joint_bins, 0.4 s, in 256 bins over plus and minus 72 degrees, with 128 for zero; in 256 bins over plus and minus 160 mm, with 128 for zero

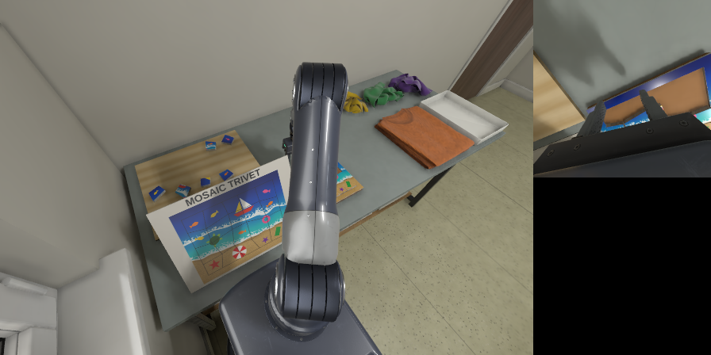R joints 33 60 70 0 49 -25, 507 -297 866, -1 0 -100, -15 -99 0, 63. Torso joints 572. Base. Head -29 53. Camera 7 116 1590, 53 -29 -80, -48 -88 0

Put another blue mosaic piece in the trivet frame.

106 130 121 129 132 165 145 128 128 128 128 128 128
